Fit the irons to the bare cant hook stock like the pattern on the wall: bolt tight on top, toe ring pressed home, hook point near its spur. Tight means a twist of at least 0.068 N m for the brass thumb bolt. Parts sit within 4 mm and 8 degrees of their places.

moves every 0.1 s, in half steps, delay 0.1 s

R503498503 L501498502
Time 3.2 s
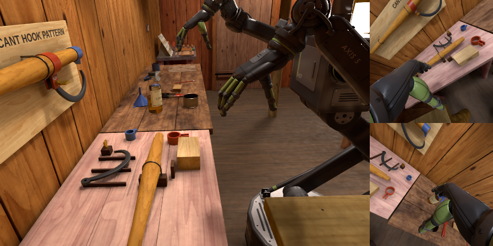C526 R509536492500600500400500501096t515488623i521606624m504606625r487607622l472604602e562517558 L537555377500600499600500499096t515512623i521394624m504394625r487393622l472396602e603554336

B504503504
B511509514
B517513522
L496502495 B515512520
hold
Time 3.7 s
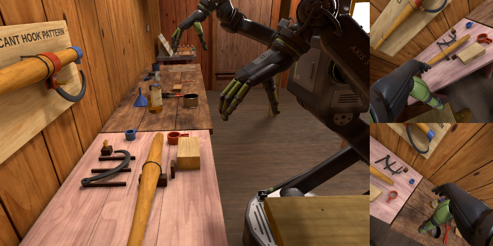C526 R502536480500600500400500496096t515488623i521606624m504606625r487607622l472604602e552517549 L535555367500600500600500504096t515512623i521394624m504394625r487393622l472396602e604554330

B502501501
R514492514 B500500500
B501501502
B502502504
B504503505
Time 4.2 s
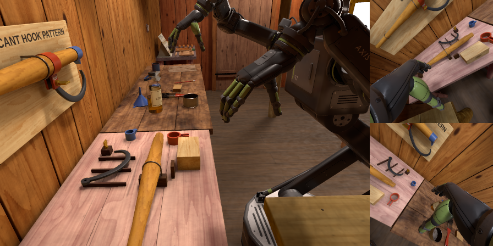C526 R501535480500600499400500495096t515488623i521606624m504606625r487607622l472604602e550517548 L536554366500600499600500505096t515512623i521394624m504394625r487393622l472396602e604554329

B505504506
B506504506
B506504507
B506505508
B507506509
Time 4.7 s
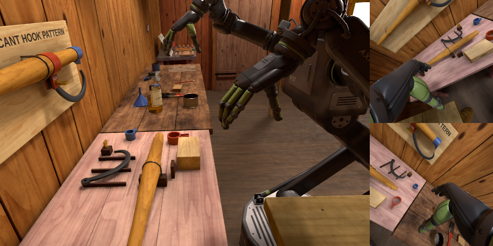C526 R497536473500600500400500492096t515488623i521606624m504606625r487607622l472604602e545517543 L535554361500600499600500507096t515512623i521394624m504394625r487393622l472396602e605554326

B507506509
B507506510
B508506510
B509506510
B508506510
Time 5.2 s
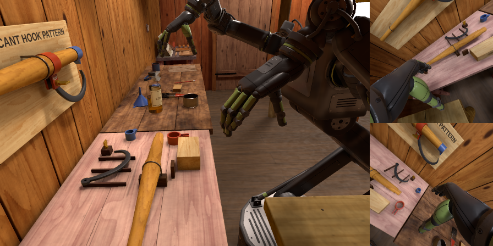C526 R493536464500600500401500489096t515488623i521606624m504606625r487607622l472604602e538517536 L535555354500600500599500511096t515512623i521394624m504394625r487393622l472396602e606554321

B508506510
B508506510
B508507511
B508507511
B508506510
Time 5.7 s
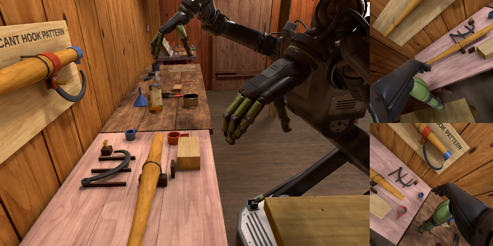C526 R489536455500600500401500485096t515488623i521606624m504606625r487607622l472604602e530517529 L535555346500600500599500515096t515512623i521394624m504394625r487393622l472396602e607554317

B508505509
B507505508
B506505508
B506505508
B506504507
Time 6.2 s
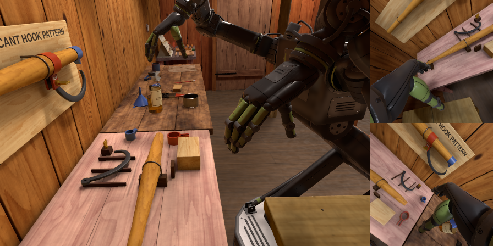C526 R485536448500600500402500481096t515488623i521606624m504606625r487607622l472604602e524517522 L535555340500600500598500518096t515512623i521394624m504394625r487393622l472396602e608554313

B505504506
B504503505
B503503504
B502502503
B502501502
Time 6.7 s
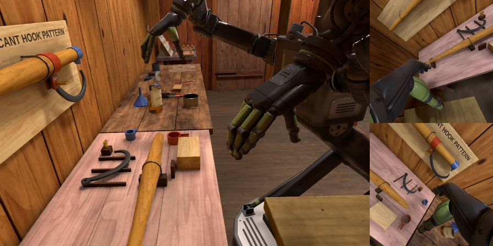C526 R484536443500600500402500480096t515488623i521606624m504606625r487607622l472604602e521517519 L535555337500600500598500520096t515512623i521394624m504394625r487393622l472396602e609554311

hold
hold
B500500501
hold
B501501501
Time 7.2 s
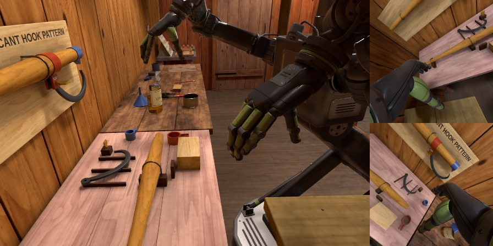C526 R483536443500600500402500479096t515488623i521606624m504606625r487607622l472604602e521517518 L536555336500600500598500520096t515512623i521394624m504394625r487393622l472396602e609554311

B501501501
B501501502
B502502502
B502502503
B502502503
